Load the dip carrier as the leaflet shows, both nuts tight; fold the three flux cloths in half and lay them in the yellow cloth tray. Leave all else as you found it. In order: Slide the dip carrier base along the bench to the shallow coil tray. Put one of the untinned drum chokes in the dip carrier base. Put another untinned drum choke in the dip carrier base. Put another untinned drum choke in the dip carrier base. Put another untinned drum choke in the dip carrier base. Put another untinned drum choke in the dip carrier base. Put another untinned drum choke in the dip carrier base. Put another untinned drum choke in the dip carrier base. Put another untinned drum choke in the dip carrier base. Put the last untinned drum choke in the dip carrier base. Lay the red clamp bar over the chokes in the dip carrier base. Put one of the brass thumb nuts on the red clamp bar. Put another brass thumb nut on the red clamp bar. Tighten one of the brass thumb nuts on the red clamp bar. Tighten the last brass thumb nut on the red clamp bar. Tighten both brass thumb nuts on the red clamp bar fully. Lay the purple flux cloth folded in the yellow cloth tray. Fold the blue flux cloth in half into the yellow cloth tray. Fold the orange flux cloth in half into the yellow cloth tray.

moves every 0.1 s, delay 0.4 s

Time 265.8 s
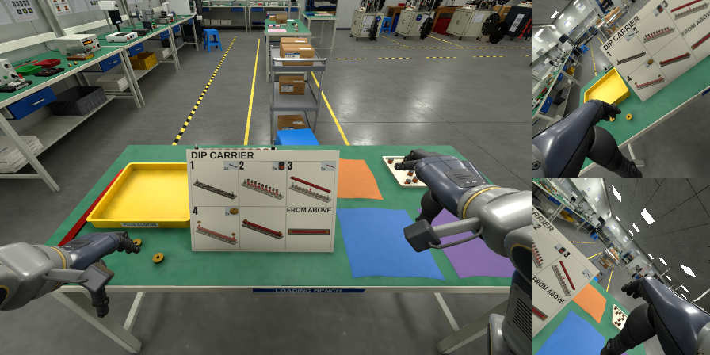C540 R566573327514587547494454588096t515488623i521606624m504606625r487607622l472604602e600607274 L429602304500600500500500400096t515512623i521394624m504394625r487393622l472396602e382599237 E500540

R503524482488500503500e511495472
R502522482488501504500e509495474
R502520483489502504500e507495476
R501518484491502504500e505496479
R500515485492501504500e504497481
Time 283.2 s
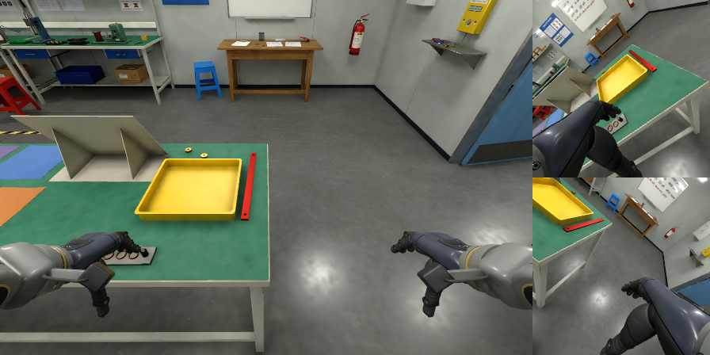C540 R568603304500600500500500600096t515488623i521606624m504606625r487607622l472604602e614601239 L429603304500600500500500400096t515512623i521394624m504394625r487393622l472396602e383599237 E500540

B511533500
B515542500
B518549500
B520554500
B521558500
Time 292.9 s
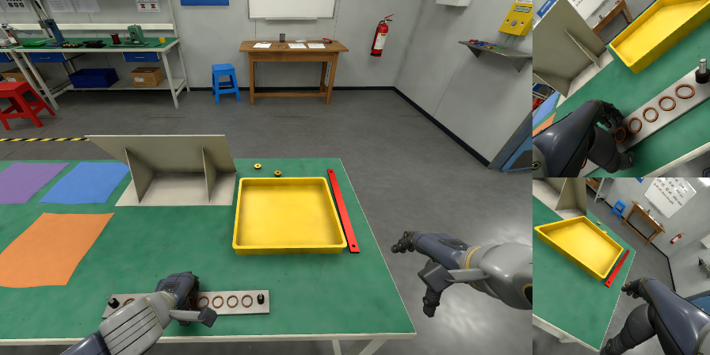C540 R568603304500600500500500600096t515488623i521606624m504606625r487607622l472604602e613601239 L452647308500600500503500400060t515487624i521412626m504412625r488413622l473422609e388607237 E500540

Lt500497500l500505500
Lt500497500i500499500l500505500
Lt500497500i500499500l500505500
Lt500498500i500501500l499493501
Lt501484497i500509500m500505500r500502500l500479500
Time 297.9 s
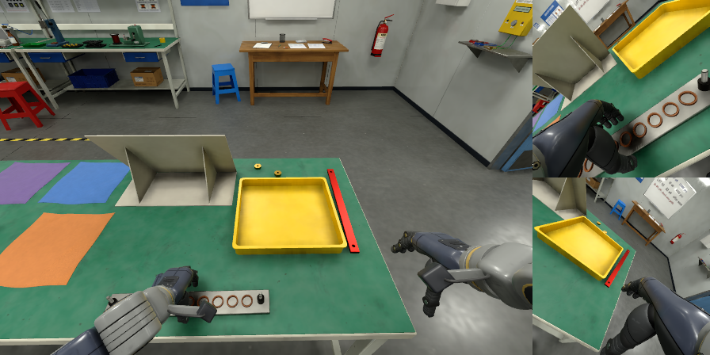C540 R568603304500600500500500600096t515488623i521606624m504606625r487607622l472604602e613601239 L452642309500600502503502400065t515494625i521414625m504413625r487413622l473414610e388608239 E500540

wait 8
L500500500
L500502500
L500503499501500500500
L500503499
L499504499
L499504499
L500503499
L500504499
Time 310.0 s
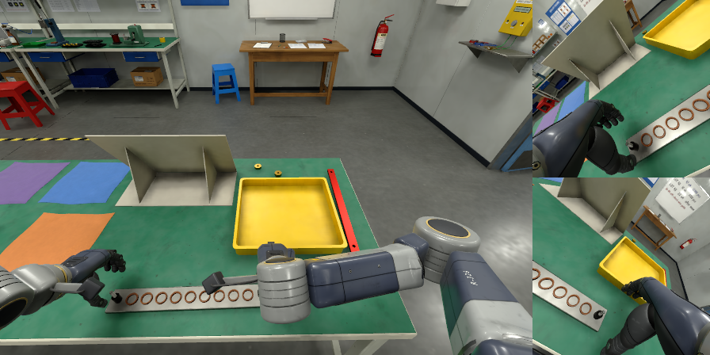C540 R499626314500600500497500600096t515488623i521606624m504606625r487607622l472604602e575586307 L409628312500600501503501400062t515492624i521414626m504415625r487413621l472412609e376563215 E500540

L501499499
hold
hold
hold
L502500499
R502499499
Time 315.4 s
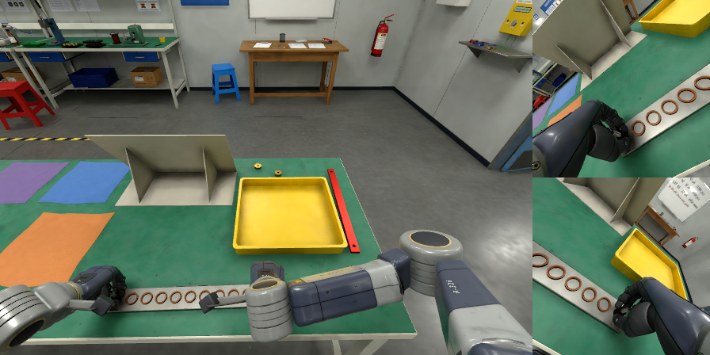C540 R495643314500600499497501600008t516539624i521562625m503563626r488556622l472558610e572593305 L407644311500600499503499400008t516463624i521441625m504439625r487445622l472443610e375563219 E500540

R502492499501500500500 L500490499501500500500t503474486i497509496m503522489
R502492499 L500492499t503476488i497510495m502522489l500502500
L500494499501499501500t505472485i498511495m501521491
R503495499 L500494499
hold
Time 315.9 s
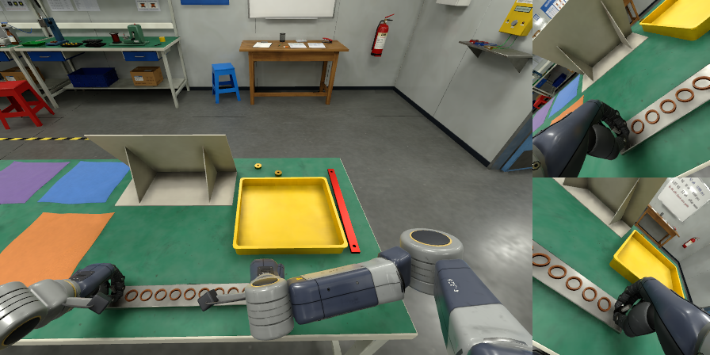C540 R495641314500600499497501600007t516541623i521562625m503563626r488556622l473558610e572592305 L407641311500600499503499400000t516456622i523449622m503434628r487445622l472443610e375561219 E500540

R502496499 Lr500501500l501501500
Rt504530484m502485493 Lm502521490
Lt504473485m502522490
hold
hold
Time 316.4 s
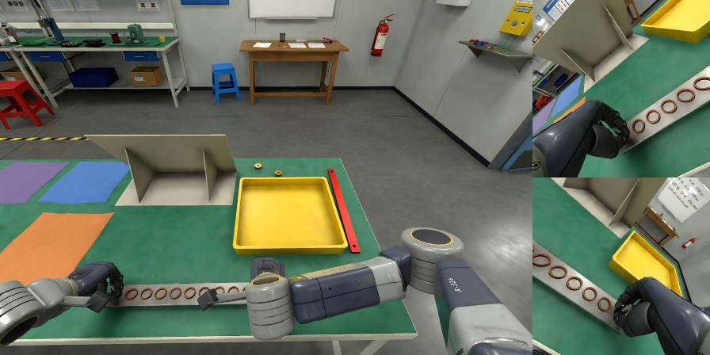C540 R495639313500600500497500600007t516541623i521562625m503563626r488556622l473558610e572592306 L407639311500600500504500400000t515455622i523449623m502433628r487447622l472445610e375560218 E500540

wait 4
Lt503473485i496512494m504522490r500501500l500501500
hold
hold
Rt503529485i499478491 Lt506474486m503526488
Lt508472485i501511495
hold
hold
hold
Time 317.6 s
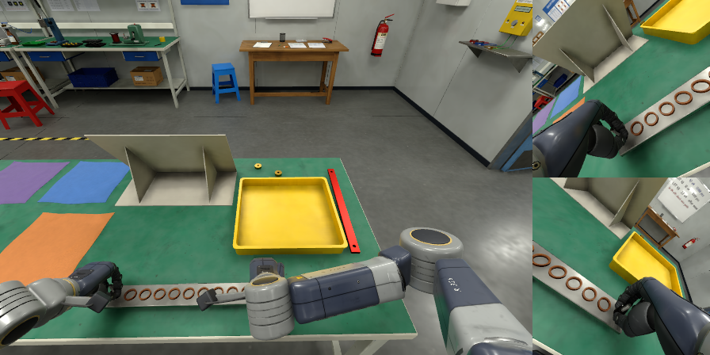C540 R495639313500600500496500600007t516541623i521562625m504563626r488556622l473558610e572592306 L408639311501600500503500400000t510456622i519450622m504431629r487448622l473447610e375561218 E500540

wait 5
Lt507472485i499511495
hold
hold
hold
Rt502530484i496480491m501483492 Lt506471483
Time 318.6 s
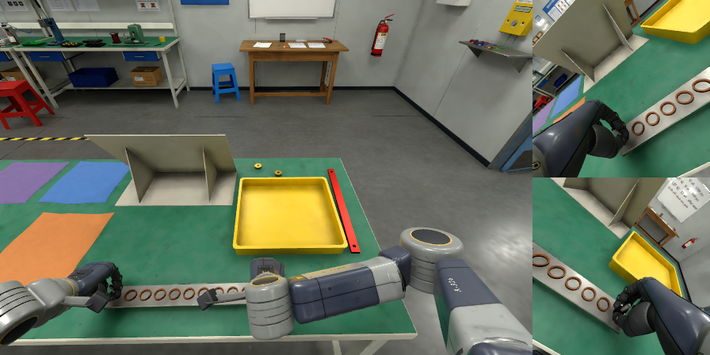C540 R495639313500600500497500600006t517541623i524561625m504563626r488556622l473558610e572592306 L408639311500600500503500400000t512456622i521451623m505431629r487448622l473447610e375560218 E500540

hold
Lr500501500
hold
hold
Lt506472484
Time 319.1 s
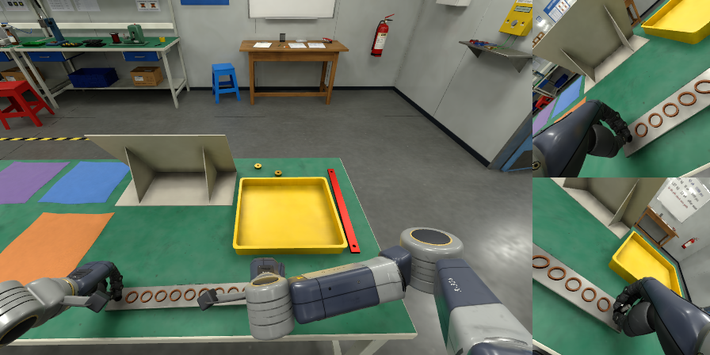C540 R495640313500600500497500600004t517541623i525558625m504563626r488556622l473558610e572592306 L407639311500600500504500400000t514455622i523451623m505437627r487448622l473447610e375560218 E500540

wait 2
Rt502530485m501482491r500499500l500499500
hold
R501497500
R501498500 L499499498
R501499499i495483492m502480491
R502500499 L499500499
R502501499 Lm500520490
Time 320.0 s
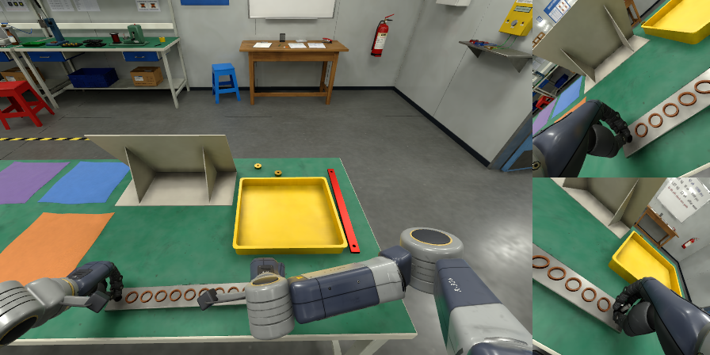C540 R495640314500600500497500600003t516542623i525557624m503563626r488555622l473557610e572592306 L407639311500600501504501400000t514455622i523451623m505438627r487449622l473447610e375560218 E500540

R502501500 L499501499
R502501500
R502501499 L499501499499500500500t505471484l500501500
R501500499t505529485i497483492m502479489 Li496512494
R501499500 L499501499
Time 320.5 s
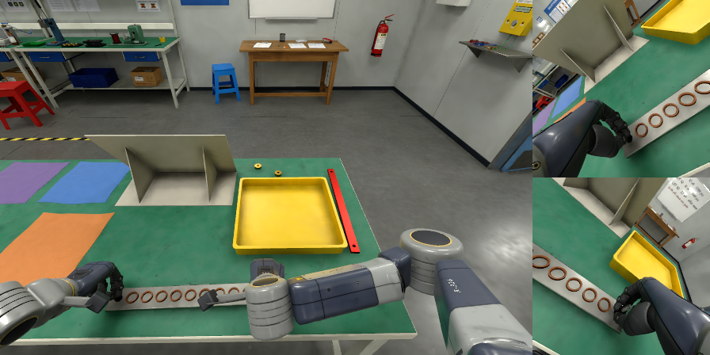C540 R495641314500600500497500600004t515542623i523557624m503564627r488555622l473557610e572592306 L408639311500600501503501400000t514455622i523451623m504438627r487449622l473447610e375561218 E500540

R501500500m501481490 L498502499t505471483m504514494
R503500500500500500500t506531484i499486494m499479490 Li498514493
hold
Ri499488494m501479489
L497501500
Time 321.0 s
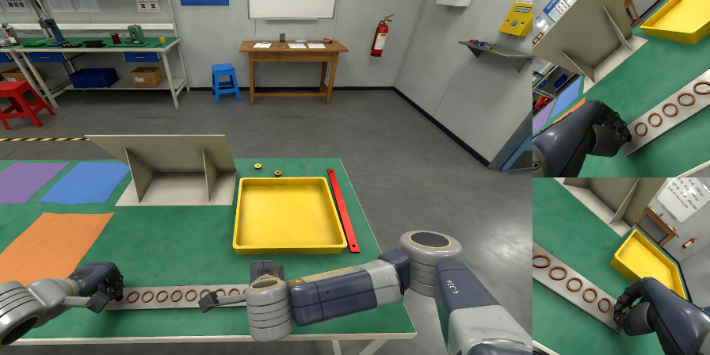C540 R495643314500600500497500600005t514541624i521556624m506565627r488555622l473557610e572593305 L408639311500600500503500400000t513453622i522450624m499440626r487449622l473448610e375561219 E500540

hold
hold
Rt502529485i499489496m502478489
R501499499500500500500t500531482i499488495m502487495 L501499499500500500500
Rr500499500
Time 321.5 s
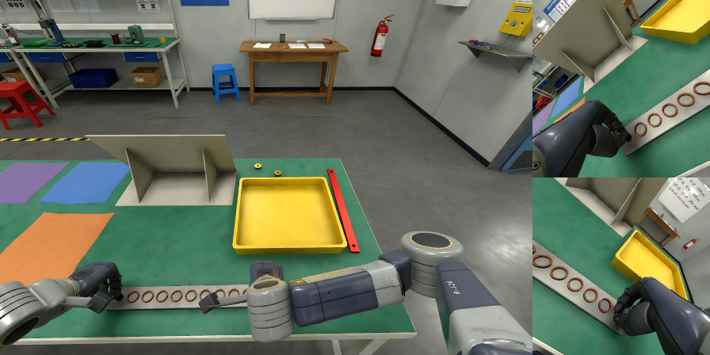C540 R494643314499600500496500600004t515540624i521555623m503564626r488555622l473557610e572593305 L408640311500600501503501400000t511454622i518450624m501438627r487449622l473448610e375561219 E500540

Ri500484493m503492497l500499500
hold
hold
hold
R501500499500500500500m501493496r500499500 L501499499500500500500
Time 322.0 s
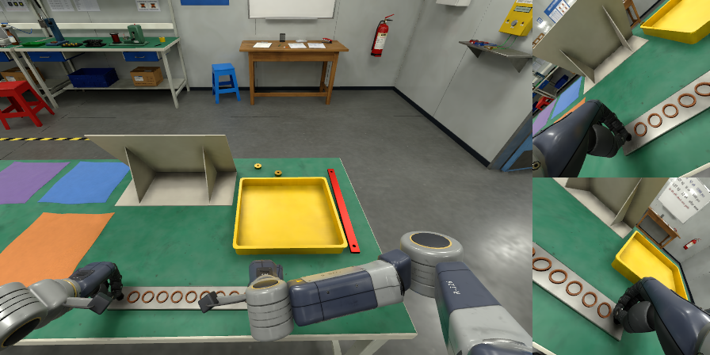C540 R494643314499600500495500600000t521549621i519558624m503556624r488554622l473557610e572593305 L408640311500600501503501400000t511454622i518450624m501438627r487449622l473448610e375562218 E500540

Rt500524485i499483493 Lt508472483i502513493
Rt500522485
Ri499483493m501496499 Lt507473483i500511494
Rt501521485 Lt504475484i497503498
Rt502519486i499484493 Lm503518492
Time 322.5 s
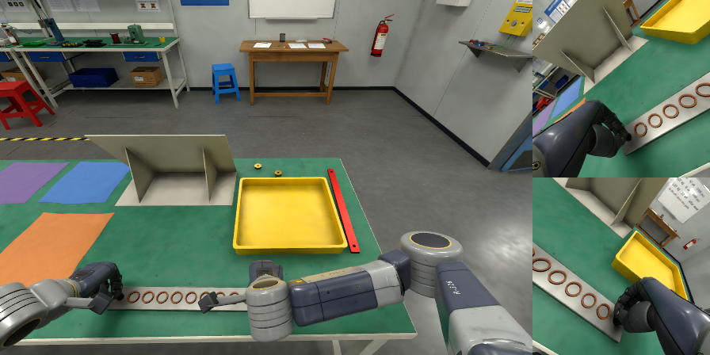C540 R494643314499600500496499600000t519550621i521558625m504553623r488554622l473556610e572593305 L408640311499600501503501400000t511454622i518450624m501438628r487449622l473448610e375562218 E500540

Rt502518486l500499500 Lt503477485
L501499499500500500500i498505497m502519491
Rt502516488i499485494 Lt506478486m501517492
Rm500498499 Li498504498
Rt501515488i499486495
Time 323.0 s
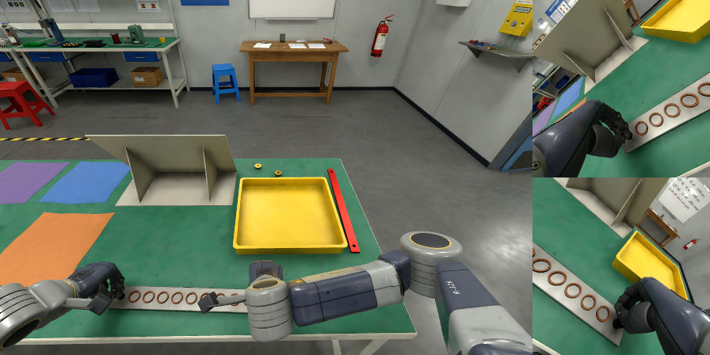C540 R494643314499600500495500600000t517553618i521559625m505550622r488553622l473556610e572593305 L408640311499600502503502400000t513452620i524454621m503437628r487449622l473448610e375562218 E500540

Rt501513489i499488495m500499499r500501500l500501500 L503499500t506484490i499501500m500512494r500499500l500499500
R503499500500501499500t499496499i499499500m499509502r499510501l498509502 L501500500499500499500t504500499i500490504m500501498r499490502l498490502
R505499500500502498500t498471506i499520504m499526504r499524501l498521502 L500501501498500499500t502528507i502472507m500485500r499475502l497479502
Rt497453507i500533504m500531504r500527500l499527500 L499501501498500500500t499543507i501459506m500474500r500472500l501474501
R503501498t496451507i499526502r501519499l501523498 L498501501t499542506i501457505m500474500r501474498l501477499
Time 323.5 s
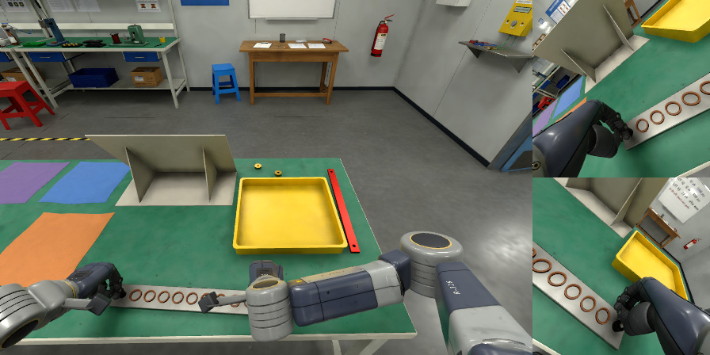C540 R494643314499600500495500600000t517554616i523558625m505550622r488553622l473555610e572593305 L407640311499600502503502400000t511447617i522457620m505442626r487449622l473448610e375562217 E500540

Rt495458503i499515499m500515500r501511499l502514498 Lt501527500i498468499m500480499l501486498
Rt493466499i499504498r500507499l502507498 Lt503512500i498488499m500493499l501491498
Rt498492500i499501499 Li499499500m500498500
Rt500506501i499500499 Li500504500
Rt500511502i499499499l499504499 Lt501500500i500504500m500501500
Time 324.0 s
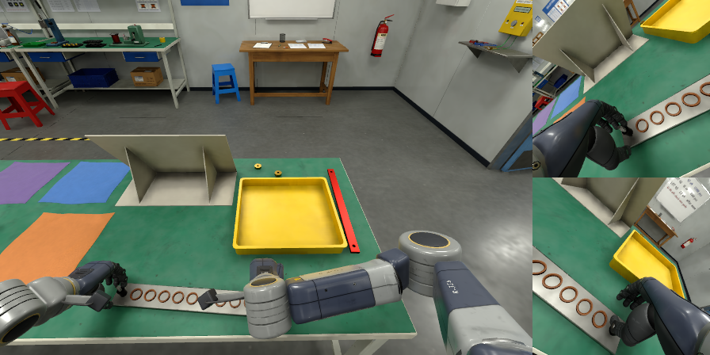C540 R495642315500600500498500600044t521524622i523586629m504579626r487580622l471582611e572593305 L407640311500600500503500400047t511482624i523421627m504419626r487420623l472420611e375561219 E500540

Rt501508501i500499499l499504499
hold
Rt500502500l499500500 Lt501499500i499501500
Rl500499500
Rt500502501i500499500
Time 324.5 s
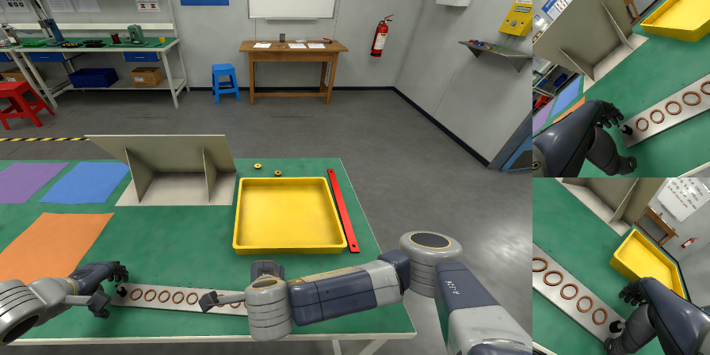C540 R495643314501600500497500600070t514502624i521588627m504587626r487587621l473587610e572593305 L407640311500600499503499400067t514494624i522412625m504413625r487413622l473411609e374561219 E500540

R501498499 L501498499
R501493499i500499499l500501500e500500500 L501493499e499491503
R500488499e498496503 L501488499e499481505
R500481499e497492505 L502482499e500471506
R500475499e497491505 L503476499e502468504
R503470498e499489505 L505470499e505467501
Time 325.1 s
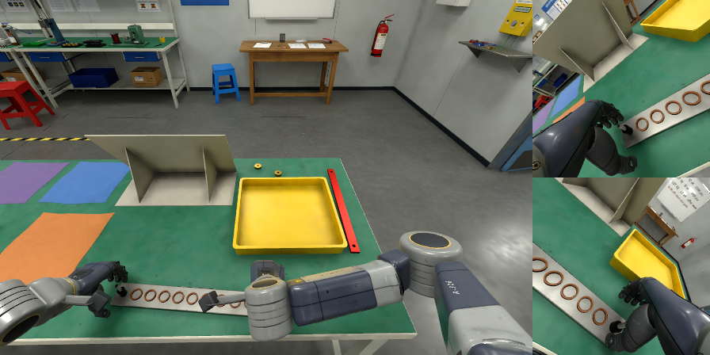C540 R495643314501600500497500600065t515507624i521587626m504587626r487587621l473588609e572593305 L407640311500600499503499400065t515493624i521413626m504413625r487413622l473411609e374560219 E500540

R508469498e504488504 L509469499501500500500e507470501
R520472499e517489500 L520476499
R530477500e528490494 L530484500
R533480501e534492490 L535489500
R533480501e537482490 L537491500
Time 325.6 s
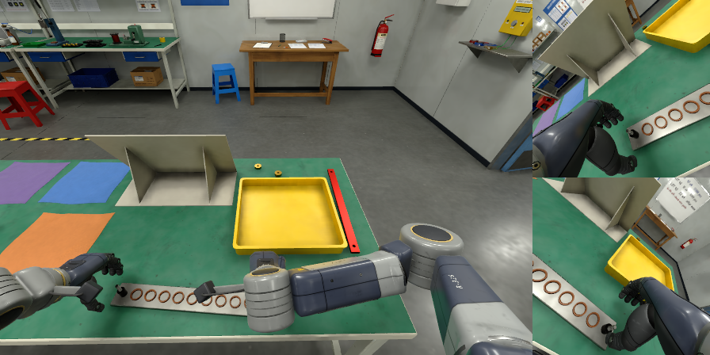C540 R495631314500600500497500600064t515507625i521586625m504587626r487587621l472589609e571590307 L408629311500600499503500400065t515493624i521413626m504413625r487413622l473411609e375546221 E500540

R534483498e539475488 L537496501
R535486496e541483481 L536501501
R537490495500500500500e541492472 L537503500
R537493494e542498465 L537503500
R538494493e542499458 L537503501
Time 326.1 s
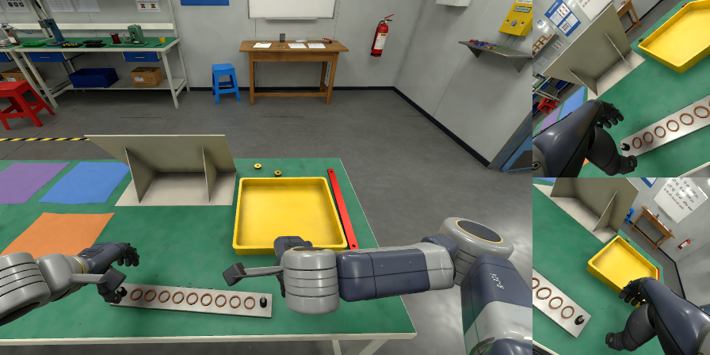C540 R510618314500600500497500600064t515507625i521586625m504587626r487587621l472589609e585583304 L423620311500600500503500400065t515493624i521413626m504413625r487413622l473411609e374545229 E500540

R538494493e540498452 L537504501
R538494493e536499446 L537505500
R537495493500500500500e532499440 L536506500
R537494493e525506435 L535508500
R538494493e516510433 L535509500
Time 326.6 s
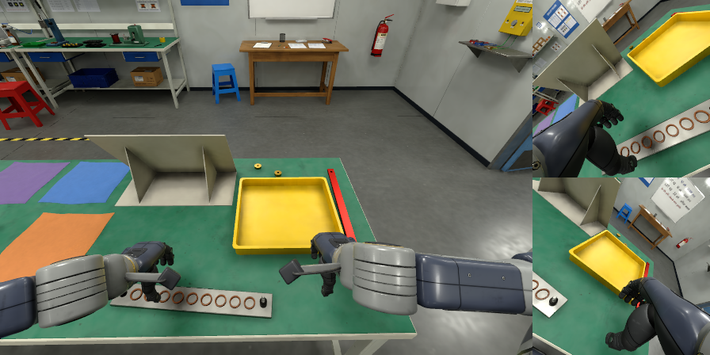C540 R530613312500600500497500600064t515507625i521586625m504587626r487587621l472589609e608577287 L443621312500600500504500400065t515493624i521413626m504413625r487413622l473411609e372555255 E500540

R538494493 L535509500
R536494493 L534509500e536516539
R531495494 L530508500e533511531
R526496495 L524507500e528508523
R519497496 L517505500e519509514
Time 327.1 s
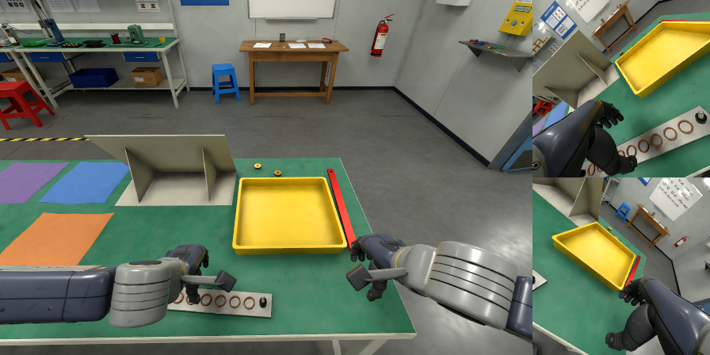C540 R550610308500600500497500600064t515507625i521586625m504587626r487587621l472589609e622579254 L463625313500600500504500400065t515493624i521413626m504413625r487413622l473411609e385566286 E500540

R513497497 L511503500e513506508
R506498498 L505501499
L501500499
hold
hold
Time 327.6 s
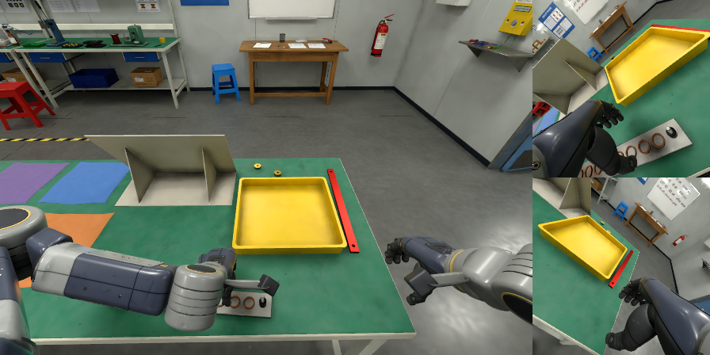C540 R566608306500600500497500600064t515507625i521586625m504587626r487587621l472589609e621581228 L478630313499600500503500400065t515493624i521413626m504413625r487413622l473411609e402573301 E500540

R499499499501500500500
hold
L498499499
hold
hold
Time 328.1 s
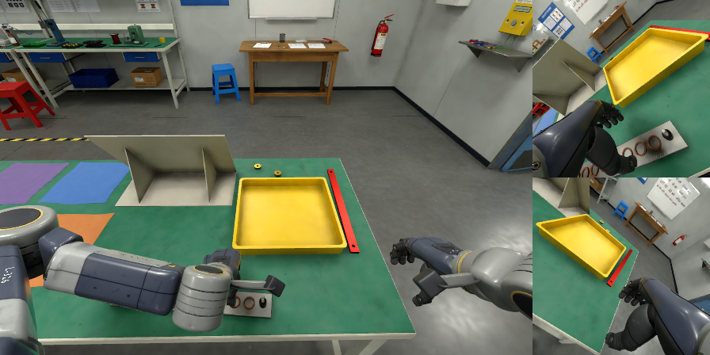C540 R568608305500600500497500600064t515507625i521586625m504587626r487587621l472589609e621581225 L479630314500600500503500400065t515493624i521413626m504413625r487413622l473411609e404574302 E500540

hold
E509501
E534504
E568509
E599513
E617516
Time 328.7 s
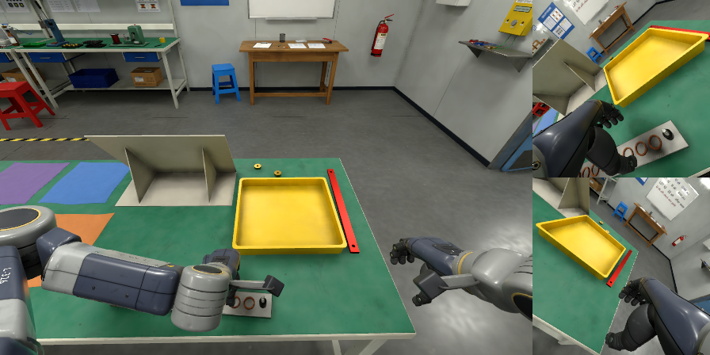C540 R568608305500600501497499600064t515507625i521586625m504587626r487587621l472589609e621581225 L479630314500600500503500400065t515493624i521413626m504413625r487413622l473411609e403573302 E500540

E618516
E602514
E570509
hold
hold
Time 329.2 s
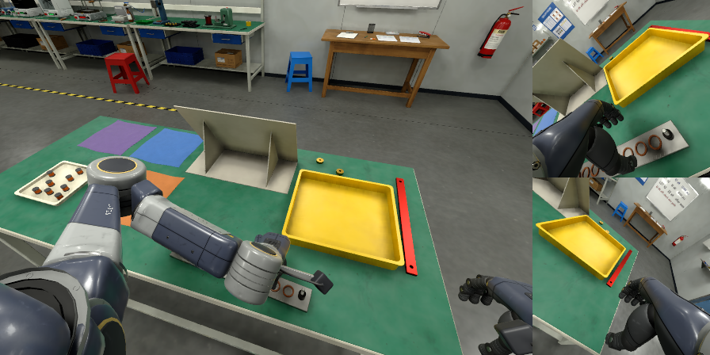C543 R591607276500600501533499594064t515507625i521586625m504587626r487587621l472589609e611580181 L511629316500600500467500406065t515493624i521413626m504413625r487413622l473411609e436572332 E521543

hold
hold
hold
hold
L499500500r500499500l500499500
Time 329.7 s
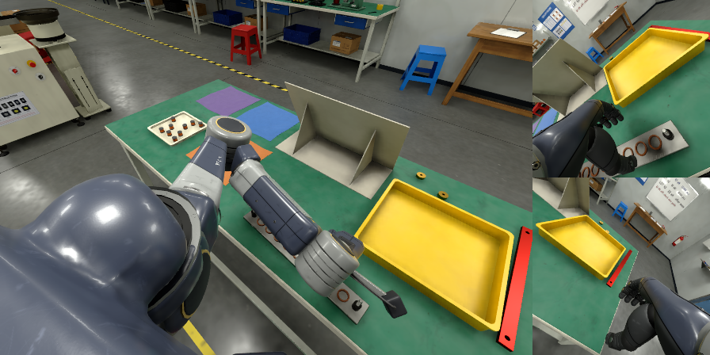C546 R601606240500600501565499576064t515507625i521586625m504587626r487587621l472589609e585579144 L541628306500600500435500424065t515493624i521413626m504413625r487413622l473411609e477572349 E543546

L498502499t500503500i500497500m500497500r500497500l500497499
L497504499500501500500
L497506498500502500500
L497508497500503499500
L496512496500504499500
L495514496501504499500
L495514496501504499500
